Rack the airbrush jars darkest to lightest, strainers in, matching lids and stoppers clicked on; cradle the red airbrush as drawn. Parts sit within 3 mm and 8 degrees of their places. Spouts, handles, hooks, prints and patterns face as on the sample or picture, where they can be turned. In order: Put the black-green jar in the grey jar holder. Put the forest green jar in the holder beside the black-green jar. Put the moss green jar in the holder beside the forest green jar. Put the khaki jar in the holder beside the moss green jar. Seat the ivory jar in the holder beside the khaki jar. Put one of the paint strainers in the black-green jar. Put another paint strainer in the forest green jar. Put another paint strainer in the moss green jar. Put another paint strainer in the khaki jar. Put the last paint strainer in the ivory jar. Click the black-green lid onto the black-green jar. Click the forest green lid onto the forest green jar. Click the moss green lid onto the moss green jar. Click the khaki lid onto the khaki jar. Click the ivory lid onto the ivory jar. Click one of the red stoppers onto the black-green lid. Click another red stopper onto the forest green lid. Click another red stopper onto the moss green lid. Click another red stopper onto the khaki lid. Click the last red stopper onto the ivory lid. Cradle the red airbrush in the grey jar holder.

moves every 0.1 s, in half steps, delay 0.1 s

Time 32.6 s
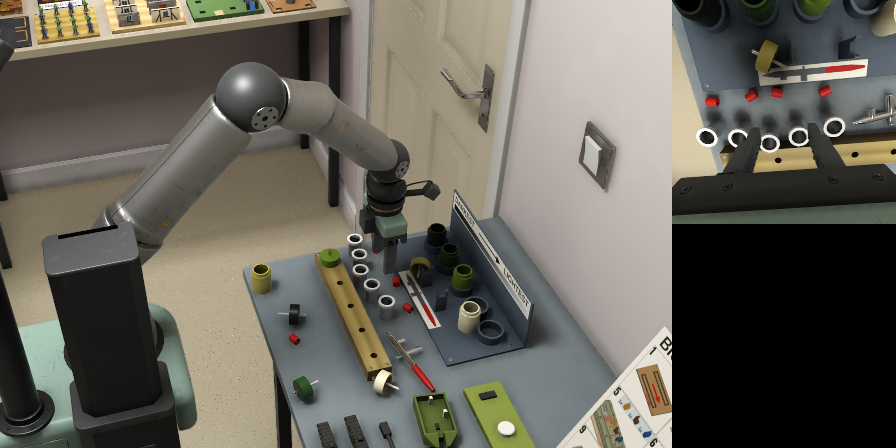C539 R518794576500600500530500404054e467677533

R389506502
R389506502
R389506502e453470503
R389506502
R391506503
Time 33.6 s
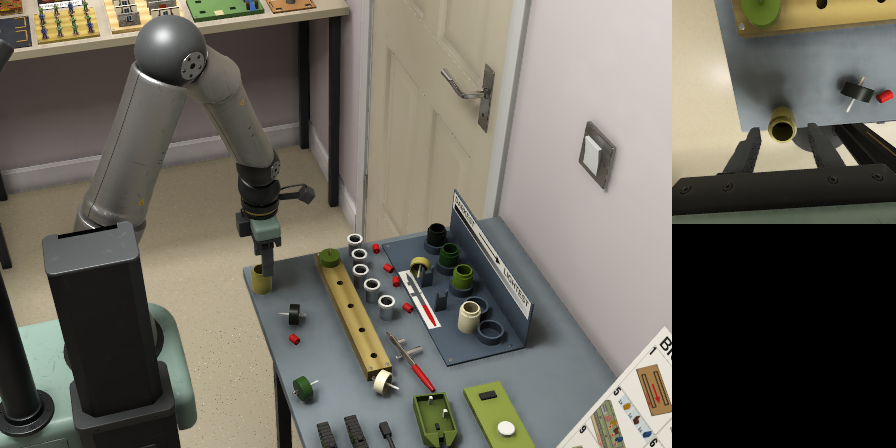C539 R463797577500600500530500404054e439661537

hold
hold
R500504500
R500510500
R499520502
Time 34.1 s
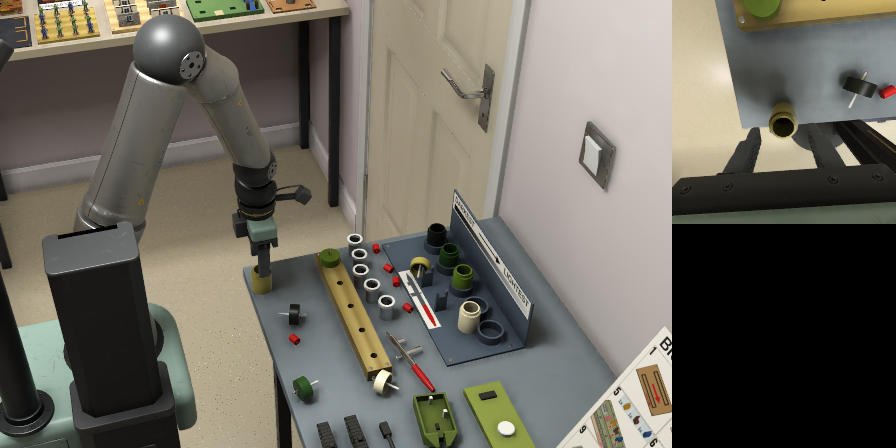C539 R462798577500600500530500404054e439661537

R499526502
R500530500
R500528500
R500520500
R502512501
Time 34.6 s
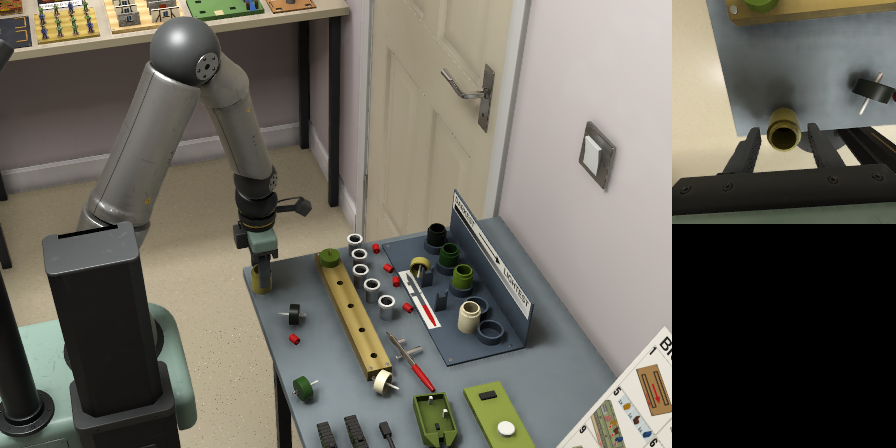C539 R462805577500600500530500404054e443664543

R500506500
R500502500
hold
R500500500500500500481
hold
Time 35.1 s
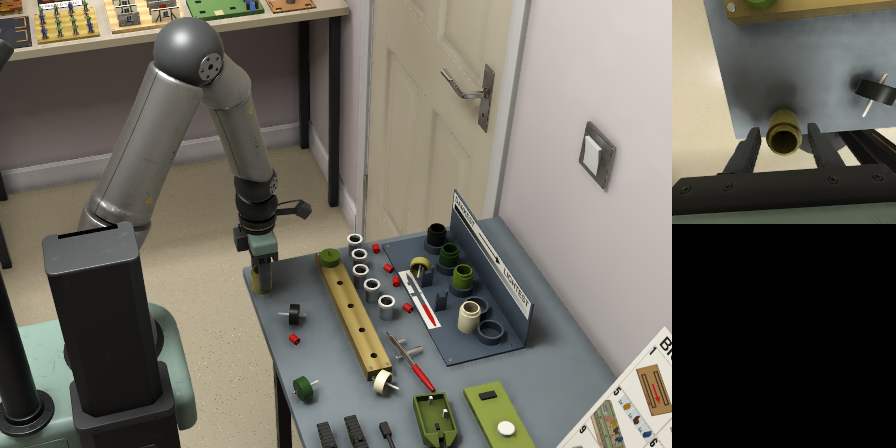C539 R462806577500600500530500404052e444665544

hold
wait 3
R501488498
R503476499
R509460499e483482462
R520450498500498500500
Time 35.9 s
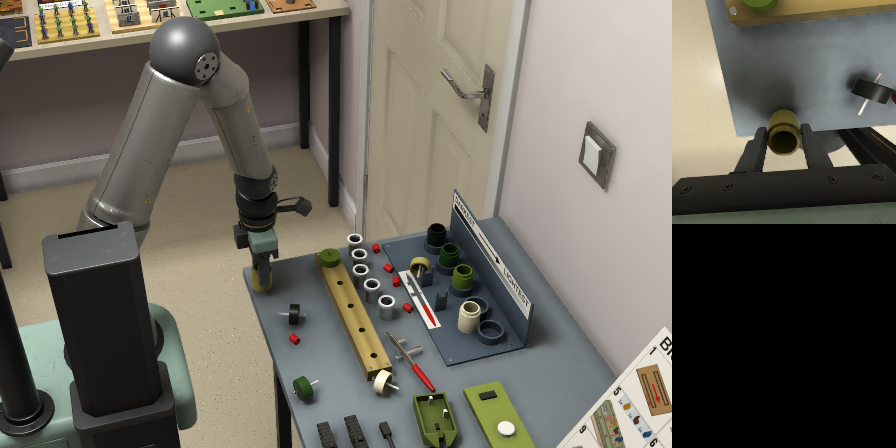C539 R462803577500600500530500404038e443664542

R539452492
R561462489500496500500
R587476486500496500500
R603486483500496500500
R613492480500494500500
